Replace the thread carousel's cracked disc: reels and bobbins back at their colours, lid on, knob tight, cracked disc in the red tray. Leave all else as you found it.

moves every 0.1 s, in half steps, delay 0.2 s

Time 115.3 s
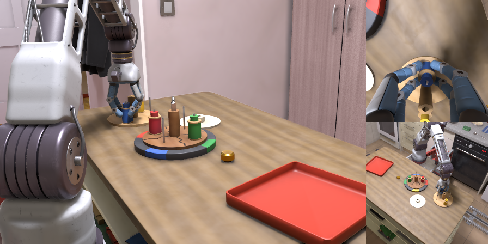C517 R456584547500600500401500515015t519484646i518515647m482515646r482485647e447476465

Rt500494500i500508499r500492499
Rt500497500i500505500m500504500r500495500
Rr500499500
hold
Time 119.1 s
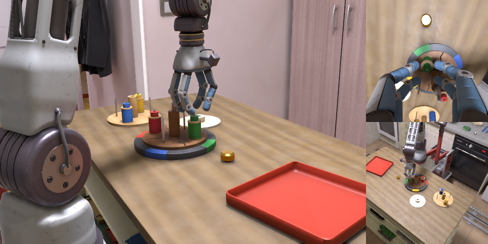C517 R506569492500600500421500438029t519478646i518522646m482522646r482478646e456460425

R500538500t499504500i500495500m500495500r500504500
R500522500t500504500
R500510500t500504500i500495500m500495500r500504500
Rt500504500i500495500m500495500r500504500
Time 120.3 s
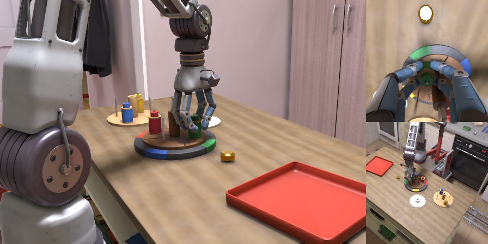C517 R506579492500600500421500438012t519485646i518513646m482513646r482486646e459462430

R500442500
R500432500i500489496r500511495
R499432502
R494440510500498500500
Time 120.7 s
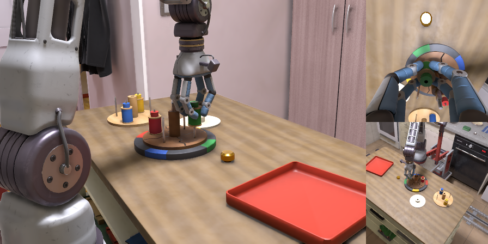C517 R506569492500600500421500438010t519486646i518512646m482512646r482487646e456461426

R488454523500496500500
R477468547500492500500
R465478570500488500500
R457490586500486500500
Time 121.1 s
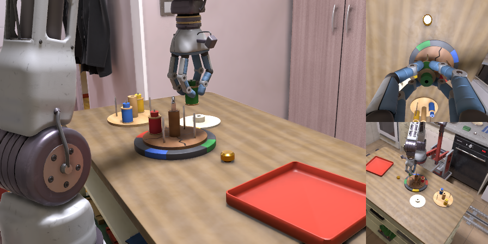C517 R504557495501600500423500437009t519487646i518512646m482512646r482487645e453460423

R454498592500486500500
R453502593501486503500
R453500593502484501500
R454500592502484501500
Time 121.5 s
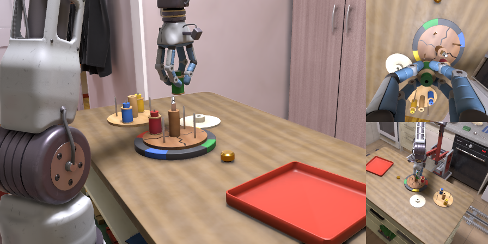C517 R495555514501600499430500429009t519487646i518512646m482512646r482487645e454462432

R454500592500484500500
R455502594500486500500
R453502593502486501500
R455508590502484501500
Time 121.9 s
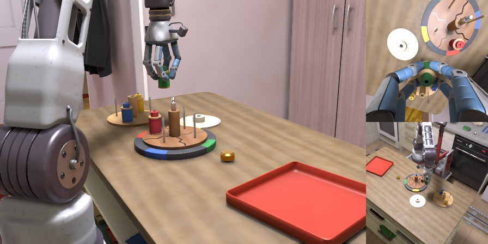C517 R485555534501600499439500421009t519487646i518512646m482512646r482487645e455467446

R458518585502486501500
R466534568500490500500
R477544547500492500500
R488538523
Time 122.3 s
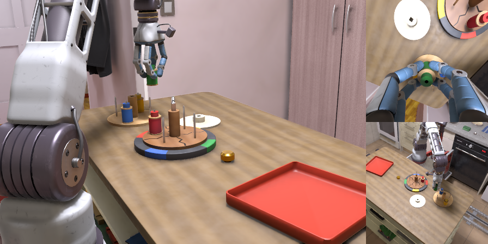C517 R476557552500600500446500416009t519487646i518512646m482512646r482487645e454475462

R498526508502498501500
R499512502
R500506500
hold
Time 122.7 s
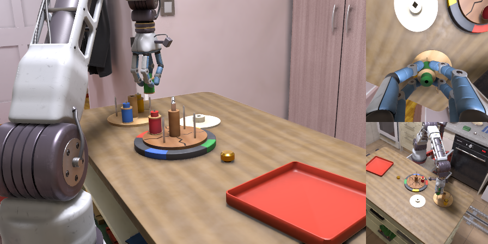C517 R473565558500600500450500414009t519487646i518512646m482512646r482487645e454480468

hold
R501506498
R501510498
R500510500
R500510500
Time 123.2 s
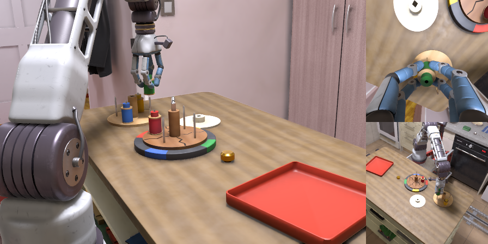C517 R473566558500600500450500414009t519487646i518512646m482512646r482487645e454480468

R500514500
R500514500
R500510500
hold
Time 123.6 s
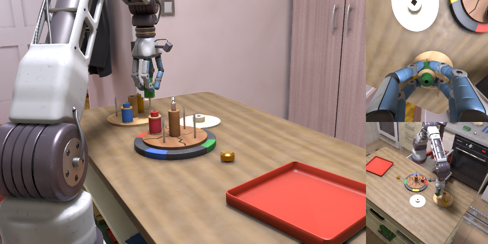C517 R473568558500600500450500414009t519487646i518512646m482512646r482487645e454480469

hold
hold
R500508500
R500520500
R500536500
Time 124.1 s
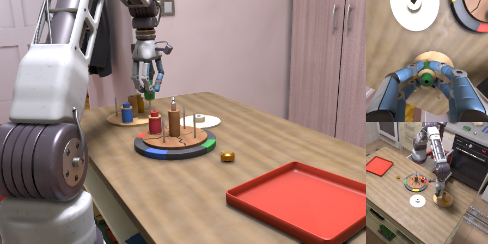C517 R473570558500600500450500414009t519487646i518512646m482512646r482487645e454481469

R500546500
R500550500
R500544500
R500534500
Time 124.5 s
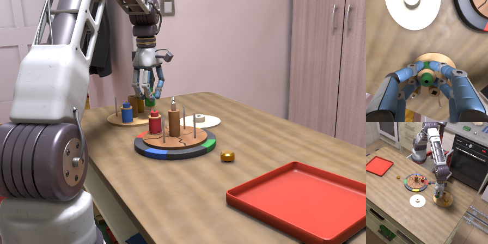C517 R473577558500600500450500414009t519487646i518512646m482512646r482487645e454482471

R500520500r500510496
Rt499503498i500494497m500494497r500506497
R500502500t499496500i500503500m500503500r500497500
Rt499492501i500509501m500509501r500492501
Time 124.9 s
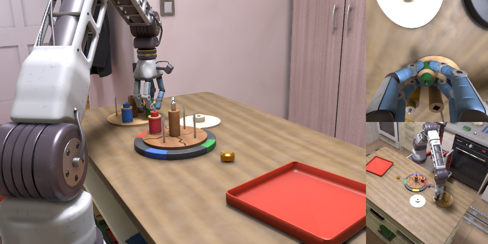C517 R473584558500600500450500413009t519487646i518512646m482512646r482487646e455484473

Rt499492501i500510501m500510501r500491501
Rt500494501i500509501m500509501r500492501
Rt500498500i500504500m500504500r500497500
Ri500501500m500501500
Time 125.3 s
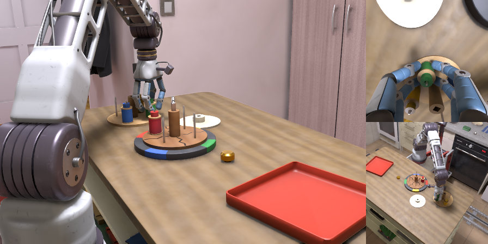C517 R473584558500600500450500413023t518480646i518519646m482519646r482481646e455484473

hold
R500498500m500499500
R500488500
R500476500
R500454500
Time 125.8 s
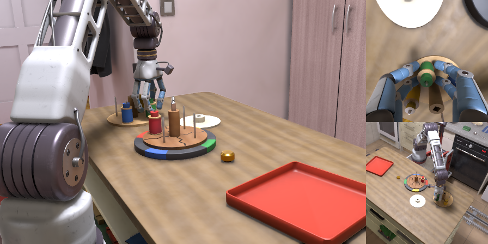C517 R473584558500600500450500413029t518478646i518523647m482522646r482478646e455484473

R500432500
R500412500500502500500
R501404494
R505412461500502500500
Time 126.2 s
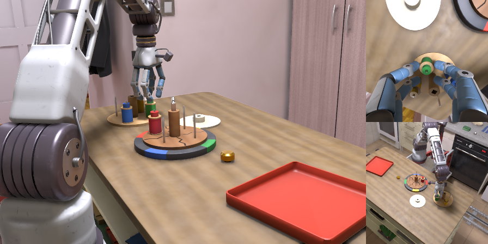C517 R473572558500600500450500414029t518478646i518523647m482522646r482478646e454482470

R510430425500502500500
R512450402500504500500
R514470394
R515484393498504499500
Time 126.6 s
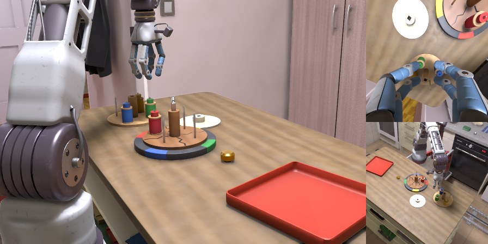C517 R475555547500600501448501415029t518478646i518523647m482522646r482478646e453474459

R515494393498506499500
R514500394
R513504396499504502500
R511514411499504502500
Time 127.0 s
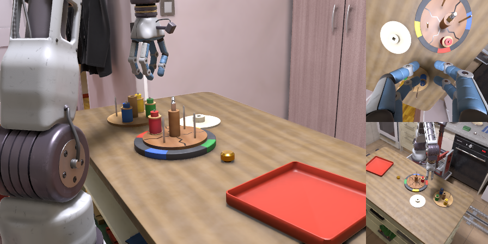C517 R478552524500600500445501416029t518478646i518523647m482522646r482478646e451464439

R510524429498504499500
R507526457
R501522482
R500514496
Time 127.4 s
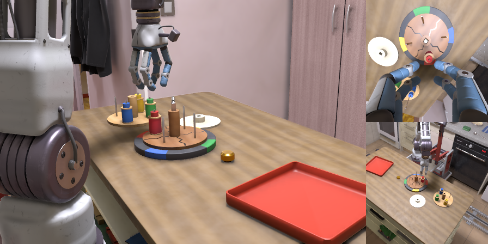C517 R480555506500600500443500418029t518478646i518523647m482522646r482478646e448459424

hold
hold
hold
R502512501
R502526501
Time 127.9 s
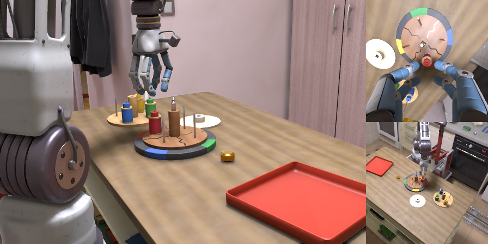C517 R480558504500600500443500418029t518478646i518523647m482522646r482478646e448459423

R502546501
R500562500
R500570500
R500566500t500501500i500498500m500499500r500501500
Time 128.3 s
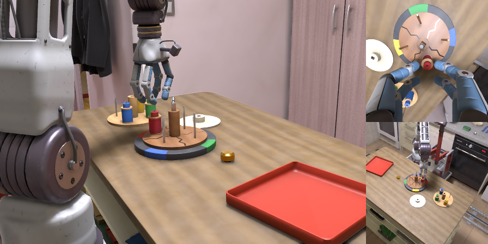C517 R480565505500600500443500418029t518478646i518523647m482522646r482478646e449460425

R500552500t500504500i500495500m500495500r500504500
R500534500i500495500
R500514500t500504500i500495500m500495500r500504500
R500504500t500504500i500495500m500495500r500504500
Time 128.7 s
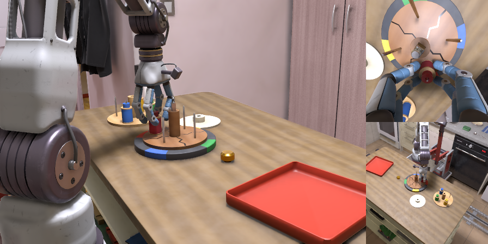C517 R480578505500600500443500418024t518480646i518520647m482519646r482480646e451461432

Rt500504500i500495500m500495500r500504500
Rt500504500i500495500m500495500r500504500
Rt500499500i500500499m500501500r500501500
Rt500502499i500494498m500495498r500504499
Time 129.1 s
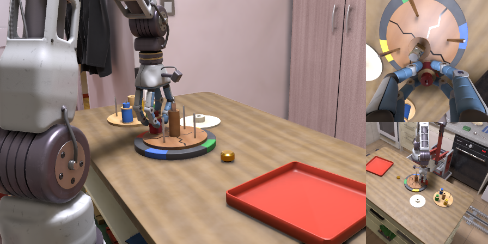C517 R480579505500600500443500418015t518484646i518515647m482515647r482484646e451462433

Rt500506498i500490496m500490496r500509497
R500490500t500509497i500486495m500486494r500513495
R500476500i500488495m500488495
R500454500
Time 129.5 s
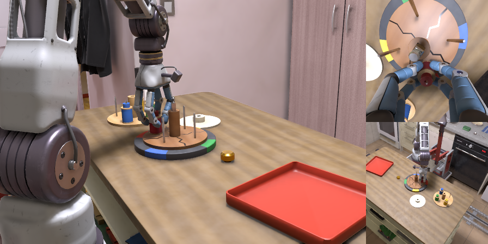C517 R480579505500600500443500418011t519486646i518513646m482513646r482485646e451462433

R500436500
R500428500
R498430503t499507497
R491440515
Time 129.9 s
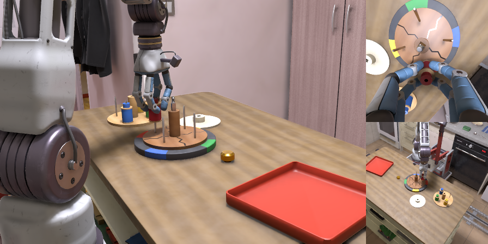C517 R480568505500600500443500418010t519486646i518512646m482512646r482486646e450460428

R480454533500498500500
R465472558
R453484579500496500500
R445494591499496502500
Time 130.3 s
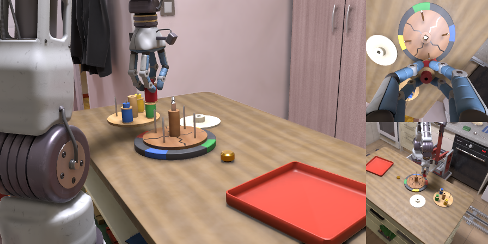C517 R477556510501600500443500418010t519486646i518512646m482512646r482486646e448459425

R444498593501496503500
R445502595502496501500
R444500593
R445502595500496500500
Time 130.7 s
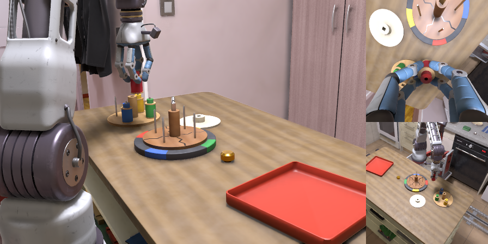C517 R466555529500600500446500416010t519486646i518512646m482512646r482486646e448463439

R444502593
R444508593502496501500
R447514587502496501500
R459532571502496501500
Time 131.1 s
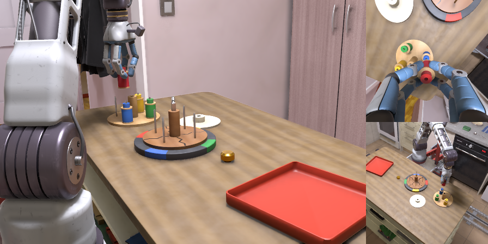C517 R454555550500600499448500415010t519486646i518512646m482512646r482486646e445471456

R472544551
R484540527i501490496m501490496r501512495
R494530510
R499514502
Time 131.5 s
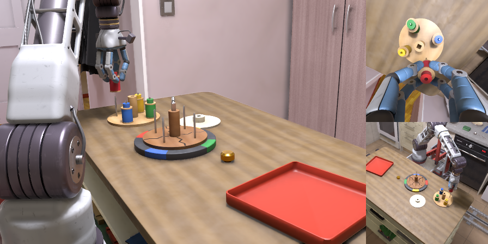C517 R446562564500600500450500413010t519486646i518512646m482512646r482486646e442480470

hold
hold
hold
hold
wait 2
